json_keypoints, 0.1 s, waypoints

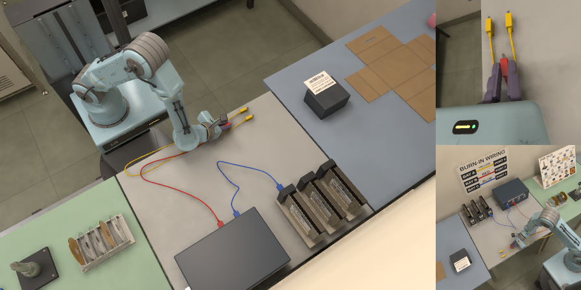R 412 340 885, -3 86 -51, 100 1 -5, 11. Base. Camera 944 3 1981, -40 22 -89, 54 84 -3
{"arm": {"points": [415.1, 236.8, 946.1, 396.2, 340.0, 885.8, 426.9, 340.1, 884.4]}, "base": [0.0, 0.0, 0.000]}

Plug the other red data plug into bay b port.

{"arm": {"points": [419.6, 233.0, 958.5, 413.5, 343.4, 910.9, 433.1, 341.2, 907.5]}, "base": [0.0, -0.3, 0.000]}
